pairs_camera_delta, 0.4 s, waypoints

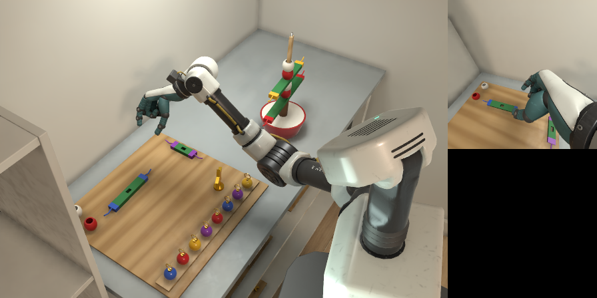R -211 -65 1289, -32 92 24, -82 -40 41, 33, tips 15 14 124, 15 80 126, 6 44 74, -10 40 66, -21 39 60. Base. Camera 1074, 0 -71 -70

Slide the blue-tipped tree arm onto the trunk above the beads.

position x=-58 y=+135 z=+63 rotation rx=+2.4 ry=-1.0 rz=-3.2 grip=+1 thumb thumb_x=+0 thumb_y=+0 thumb_z=+0 index index_x=+0 index_y=+0 index_z=+0 middle middle_x=+0 middle_y=+0 middle_z=-1 ring ring_x=+0 ring_y=+0 ring_z=+0 little little_x=+0 little_y=+0 little_z=+0 | base forward=+0 left=+0 turn_left=+0.0
